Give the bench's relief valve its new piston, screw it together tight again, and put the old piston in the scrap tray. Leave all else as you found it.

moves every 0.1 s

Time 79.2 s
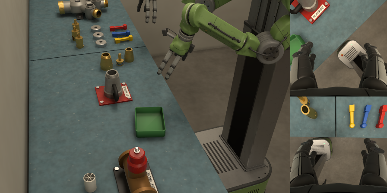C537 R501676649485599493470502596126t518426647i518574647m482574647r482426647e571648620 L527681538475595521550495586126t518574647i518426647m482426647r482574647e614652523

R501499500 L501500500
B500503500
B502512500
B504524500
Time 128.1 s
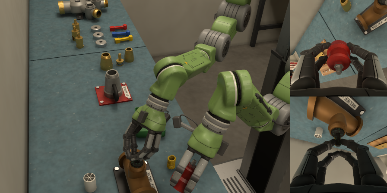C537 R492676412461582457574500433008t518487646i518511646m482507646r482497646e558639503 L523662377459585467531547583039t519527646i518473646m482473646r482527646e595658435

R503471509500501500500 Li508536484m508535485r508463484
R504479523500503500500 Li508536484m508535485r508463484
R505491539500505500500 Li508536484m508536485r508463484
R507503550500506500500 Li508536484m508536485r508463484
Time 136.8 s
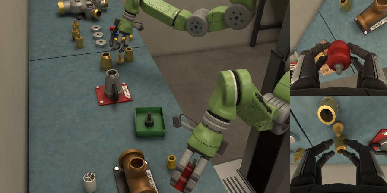C537 R466695596462592487533500405022t519481647i518519647m482519646r482481647e557648568 L523662377459585467531547583039t519527646i518473646m482473646r482527646e595658435

R502520499t500501500i500499500m500499500r500501500 Li509536484m509535485r509463484
R502518499t500505500i500495500m500496500r500505500e501512499 Li509536484m509535485r509463484e499499500
R501515500 Li509536484m509535485r509463484
R501510500t500505500i500495500m500496500r500505500 Li509536484m509535485r509463484
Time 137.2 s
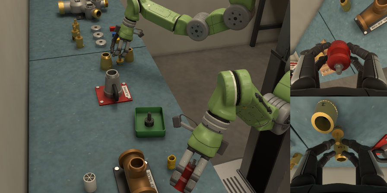C537 R466702596462592487533500405015t519484647i518515647m482516646r482485647e558653567 L523662377459585467531547583039t519527646i518473646m482473646r482527646e595658435

Rt500500499i500495500m500496500r500505500 Li509536484m509535485r509463484
Rt500499500i500495500m500496500r500505500 Li509536484m509535485r509463484
Ri500499500m500496500r500505500 Li509536484m509535485r509463484
Rm500496500r500505500 Li509536484m509535485r509463484
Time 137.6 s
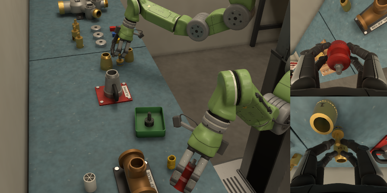C537 R467703596462592487533500405013t519484647i518513647m482512646r482490647e558653567 L523662377459585467531547583039t519527646i518473646m482473646r482527646e595658435

Rm500496500r500505500 Li509536484m509535485r509463484
Rm500495501r500505500 Li509536484m509535485r509463484
Rm500495501 Li509536484m509535485r509463484
Rt500502499i500498499m500497499r500502499 Li509536484m509535485r509463484
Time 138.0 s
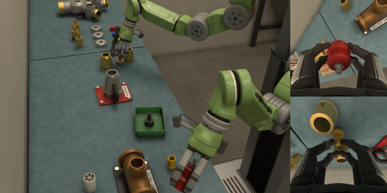C537 R466703596462592487533500405014t519484647i518513647m482508648r482494647e558653567 L523662377459585467531547583039t519527646i518473646m482473646r482527646e595658435

Rt500509497i500487495m500489494r500511494 Li509536484m509535485r509463484
Rt500515494i500478490m500481489r500521489 Li509536484m509535485r509463484
Rt500518492i500473486m500476485r500526485 Li509536484m509535485r509463484
Ri500475486r500525485 Li509536484m509535485r509463484
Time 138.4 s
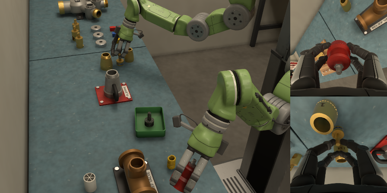C537 R466703596462592487533500405008t519487646i518510646m482506646r482496646e558653567 L523662377459585467531547583039t519527646i518473646m482473646r482527646e595658435

R501491500i500474486m500476486r500525485 Li509536484m509535485r509463484
R501480500t500517492 Li509536484m509535485r509463484
R501468500 Li509536484m509535485r509463484
R502462500 L502499500i509536484m509535485r509463484
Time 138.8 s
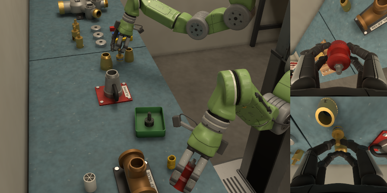C537 R466694596462592487532500405008t519487646i518510646m482506646r482496646e557651568 L523662377459585467531547583039t519527646i518473646m482473646r482527646e595658435

R502456499 Li509536484m509535485r509463484
R502452498 Li509536484m509535485r509463484
R503455487e492492500 Li509536484m509535485r509463484e499499500
R504461474500498499500 Li509536484m509535485r509463484
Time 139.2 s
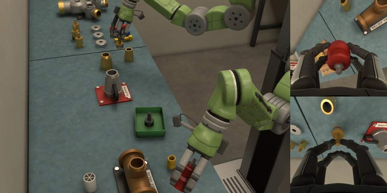C537 R467677593462592487533500405008t519487646i518510646m482506646r482496646e555647568 L523662377459585466531547583039t519527646i518473646m482473646r482527646e595658435

R506474459499496499500 Li509536484m509535485r509463484
R508486449499495500500 Li509536484m509535485r509463484
R509496443500495500500 Li509536484m509535485r509463484
R509498441500495500500 Li509536484m509535485r509463484
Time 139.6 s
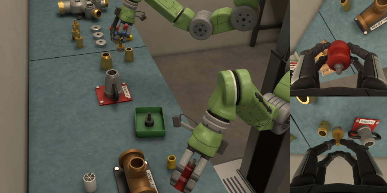C537 R470672572463592485538501408008t519487646i518510646m482506646r482496646e558648561 L523662377459585467531547583039t519527646i518473646m482473646r482527646e595658435

R509498442499495500500 Li509536484m509535485r509463483
R509498443499495499500 Li509536484m509535485r509463483
R509498444500495499500 Li509536484m509535485r509463484
R508498443500495500500 Li509536484m509535485r509463484
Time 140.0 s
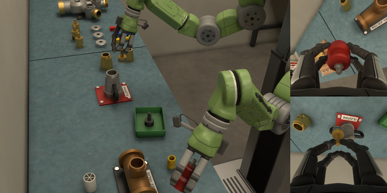C537 R473671549464592483544501410008t519487646i518510646m482506646r482496646e563650553 L523662377459585467531547583039t519527646i518473646m482473646r482527646e595658435

R509498443499495500500 Li509536484m509535485r509463484
R509498443499495500500 Li509536484m509535485r509463483
R509498444499495500500 Li509536484m509535485r509463483
R508498444499495500500 Li509536484m509535485r509463484
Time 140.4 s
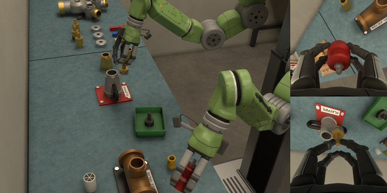C537 R476671525465592480550500414008t519487646i518510646m482506646r482496646e565651547 L523662377459585467531547583039t519527646i518473646m482473646r482527646e595658435

R508498444499496500500 Li509536484m509535485r509463484
R509498444499495500500 Li509536484m509535485r509463483
R509497444499495500500 Li509536484m509535485r509463483
R509498444499495500500 Li509536484m509535485r509463484
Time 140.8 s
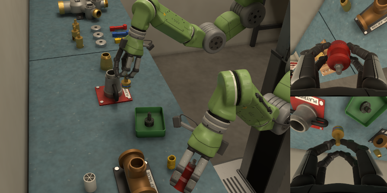C537 R480671502467592478556500417008t519487646i518510646m482506646r482496646e563651541 L523662377459585467531547583039t519527646i518473646m482473646r482527646e595658435

R508497444500495500500 Li509536484m509535485r509463484
R508497444500495500500i500475487e492492479 Li509536484m509535485r509463483
R509497444499495500500 Li509536484m509535485r509463483
R509497444499495500500 Li509536484m509535485r509463483
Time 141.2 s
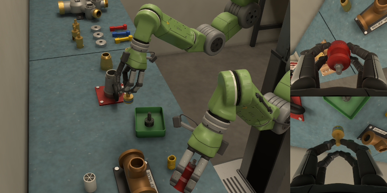C537 R483670478469592476561500421008t519487646i518510646m482506646r482496646e560649532 L523662377459585467531547583039t519527646i518473646m482473646r482527646e595657436

R509498445499495500500 Li509536484m509535485r509463484
R508497445499496500500 Li509536484m509535485r509463484
R508498445499496500500 Li509536484m509535485r509463483
R508497445499495501500 Li509536484m509535485r509463483
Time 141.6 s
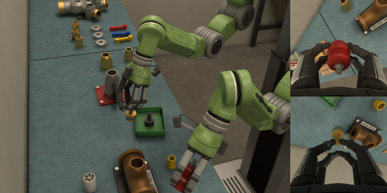C537 R486670454470592474566500425008t519487646i518510646m482506646r482496646e556645520 L523662377459585467531547583039t519527646i518473646m482473646r482527646e595658436

R508497444499495501500 Li509536484m509535485r509463483
R508497445499495500500 Li509536484m509535485r509463483
R508497445499495500500 Li509536484m509535485r509463483
R508497446499495500500 Li509536484m509535485r509463483
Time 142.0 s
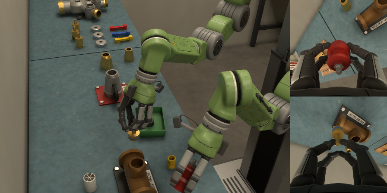C537 R489670431472592472571500429008t519487646i518510646m482506646r482496646e553639507 L523662377459585467531547583039t519527646i518473646m482473646r482527646e595658436

R507497449499496500500 Li509536484m509535485r509463483
R506497455499496500500 Li509536484m509535485r509463483
R505499465499497501500 Li509536484m509535485r509463483
R504501476499498501500 Li509536484m509535485r509463483
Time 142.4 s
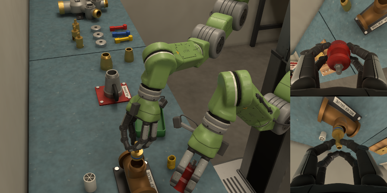C537 R492670413473592471574500433008t519487646i518510646m482506646r482496646e551630495 L523662377459585467531547583039t519527646i518473646m482473646r482527646e595658436

R502502489 Li509536484m509535485r509463483
R500500497499499500500 Li509536484m509535485r509463483
R500499502 Li509536484m509535485r509463483
Li509536484m509535485r509463483
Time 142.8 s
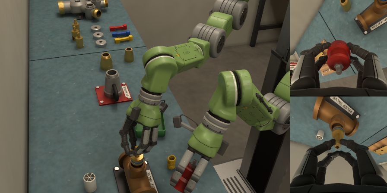C537 R492671411474592470575500434008t519487646i518510646m482506646r482496646e551629493 L523662377459585467531547583039t519527646i518473646m482473646r482527646e595658436

Li509536484m509535485r509463483
R500501502 Li509536484m509535485r509463483
R500505503 Li509536484m509535485r509463483
R500507504 Li509536484m509535485r509463483
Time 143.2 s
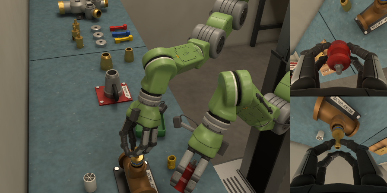C537 R492673411474592470575500434008t519487646i518510646m482506646r482496646e551629493 L523662377459585467531547583039t519527646i518473646m482473646r482527646e595658436

R501508503 Li509536484m509535485r509463483
R501509502 Li509536484m509535485r509463483
R501512502 Li509536484m509535485r509463483
R501515502 Li509536484m509535485r509463483
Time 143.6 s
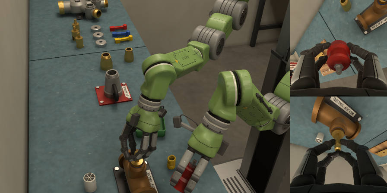C537 R492678411474592470575500434008t519487646i518510646m482506646r482496646e551631494 L523662377459585467531547583039t519527646i518473646m482473646r482527646e595658436

R501515502 Li509536484m509535485r509463483
R501510501 Li509536484m509535485r509463483
Li509536484m509535485r509463483
Li509536484m509535485r509463483
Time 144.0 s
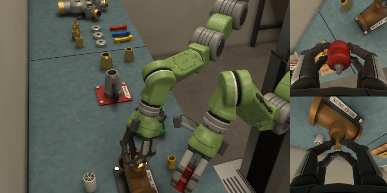C537 R492681411474592470575500433008t519487646i518510646m482506646r482496646e551633494 L523662377459585467531547583039t519527646i518473646m482473646r482527646e595658436

Li509536484m509535485r509463483
R501500502t500516493i501478489m500478488r500523487 Li509536484m509535485r509463483
Rt500507497i500489496m500490495r500511495 Li509536484m509535485r509463483
R501499502t500499500i500500501m500500501r500500501 Li509536484m509535485r509463483
Ri500501500m500501500r500499500 Li509536484m510535485r509463483
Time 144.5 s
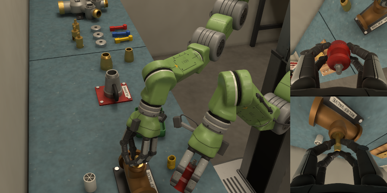C537 R492681411474592470575500434010t519486646i518511647m482507646r482495647e552633494 L523662377459585467531547583039t519527646i518473646m482473646r482527646e595658436

Rt500498500i500501499m500501499r500498499 Li509536484m510535485r509463483
Rt500498500i500502499m500501499r500498499 Li509536484m510535485r509463483
R500498501t500496500i500503500m500503500r500497500 Li509536484m510535485r509463483
R501490502t500493500i500509500m500511500r500487500 Li509536484m510535485r509463483
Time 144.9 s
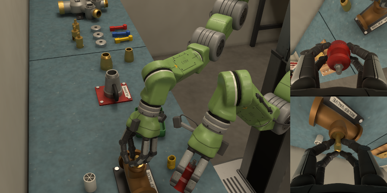C537 R492681411474592470575500434017t519482646i518515647m482510646r482492646e551633494 L523662377459585467531547583039t519527646i518473646m482473646r482527646e595658436

R502480502t500495500i500507500m500511500r500487500 Li509536484m510535485r509463483
R512481509498499502500t500498500m500509500 Li509536484m510535485r509463483
R525489520496498504500t500501500 Li509536484m510535485r509463483
R537503531494498505500t500496500i500506500m500508500r500492500 Li509536484m510535485r509463483
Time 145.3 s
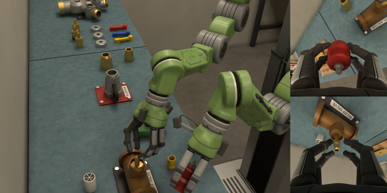C537 R498675416471589466576500435027t519479646i518521647m482521646r482480646e555637498 L523662377459585467531547583039t519527646i518473646m482473646r482527646e595658436

R542509536493497505500 Li509536484m510535485r509463483
R544516537493497505500t500496500 Li509536484m510535485r509463483
R543520535493497506500 Li509536484m510535485r509463483
R535526529494498505500 Li509536484m510535485r509463483
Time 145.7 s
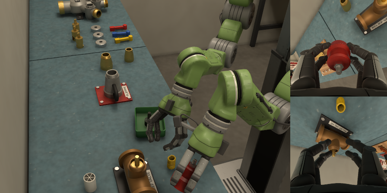C537 R515682429465583456578500438036t519474646i518526647m482527646r482474646e570655518 L523662377459585467531547583039t519527646i518473646m482473646r482527646e595657436

R526533521496498503500 Li509536484m510535485r509463483
R515532512498499502500 Li509536484m510535485r509463483
R507526506 Li509536484m510535485r509463483
R503516503 Li510536484m510535485r509463483
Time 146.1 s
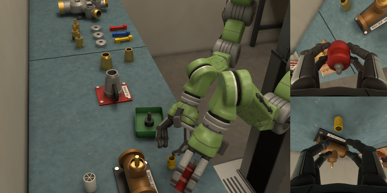C537 R520694434464581454579500439036t519474646i518526647m482527646r482473646e578662529 L523662377459585467531547583039t519527646i518473646m482473646r482527646e595657436

R501507502 Li510536484m510535485r509463483
Li510536484m510535485r510463483
Li510536484m510535485r510463483
Li510536484m510535485r510463483
Li510536484m510535485r510463483
Li510536484m510535485r510463483
R500499502 Li510536484m510535485r510463483
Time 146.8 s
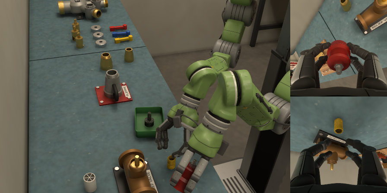C537 R520695434464581454579500439036t519474646i518526647m482527646r482473646e578662529 L523662377459585467531547583039t519527646i518473646m482473646r482527646e595658436

Li510536484m510535485r510463483
Li510536484m510535485r510463483
Li510536484m510535485r510463483
Li510536484m510535485r510463483
R501501501 Li510536484m510535485r510463483
R502508500499499500500 Li510536484m510535485r510463483
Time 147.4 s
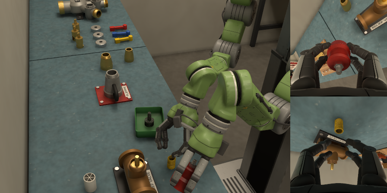C537 R520695434464581454579500439036t519474646i518526647m482527646r482473646e578662529 L523662377459585467531547583039t519527646i518473646m482473646r482527646e595658436

R502516500 Li510536484m510535485r510463483
R502520501 Li510536484m510535485r510463483
R502519501500500500500t500503500i500496500m500497500r500503500 Li510536484m510535485r510463483
R501516501t500504500i500495500m500496500r500504500 Li510536484m510535485r510463483
